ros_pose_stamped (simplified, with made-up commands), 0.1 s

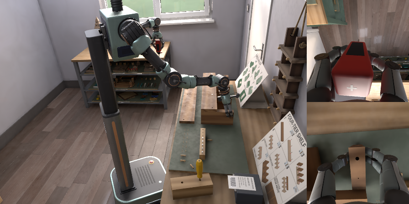R 604 -319 901, 22 -13 -97, -50 -87 0, 29, tips 0 -24 146, 12 22 147, -12 22 147. L 463 623 1094, 1 -3 -100, -82 57 -3, 35, tips 0 24 144, 12 -28 146, -12 -28 146. Base. Camera -171 -1414 1784, 22 83 -51, 95 -31 -10
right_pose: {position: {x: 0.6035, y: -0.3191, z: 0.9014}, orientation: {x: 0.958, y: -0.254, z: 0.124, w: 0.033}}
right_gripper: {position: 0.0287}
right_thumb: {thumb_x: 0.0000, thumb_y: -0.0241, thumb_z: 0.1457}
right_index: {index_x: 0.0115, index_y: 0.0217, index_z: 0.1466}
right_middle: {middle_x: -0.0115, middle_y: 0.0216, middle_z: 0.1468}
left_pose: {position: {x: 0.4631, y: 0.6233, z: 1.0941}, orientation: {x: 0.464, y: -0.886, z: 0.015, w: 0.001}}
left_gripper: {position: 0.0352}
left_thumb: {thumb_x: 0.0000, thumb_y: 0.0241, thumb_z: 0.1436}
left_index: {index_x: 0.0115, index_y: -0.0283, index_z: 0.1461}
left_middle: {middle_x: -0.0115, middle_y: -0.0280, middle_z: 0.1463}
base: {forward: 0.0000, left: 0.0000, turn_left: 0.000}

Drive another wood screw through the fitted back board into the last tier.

right_pose: {position: {x: 0.6041, y: -0.3197, z: 0.9016}, orientation: {x: 0.958, y: -0.255, z: 0.125, w: 0.033}}
right_gripper: {position: 0.0130}
right_thumb: {thumb_x: 0.0000, thumb_y: -0.0067, thumb_z: 0.1397}
right_index: {index_x: 0.0115, index_y: 0.0097, index_z: 0.1426}
right_middle: {middle_x: -0.0115, middle_y: 0.0097, middle_z: 0.1428}
left_pose: {position: {x: 0.4632, y: 0.6232, z: 1.0950}, orientation: {x: 0.464, y: -0.886, z: 0.015, w: 0.001}}
left_gripper: {position: 0.0201}
left_thumb: {thumb_x: 0.0000, thumb_y: -0.0083, thumb_z: 0.1280}
left_index: {index_x: 0.0115, index_y: 0.0014, index_z: 0.1354}
left_middle: {middle_x: -0.0115, middle_y: 0.0013, middle_z: 0.1356}
base: {forward: 0.0000, left: 0.0001, turn_left: 0.000}
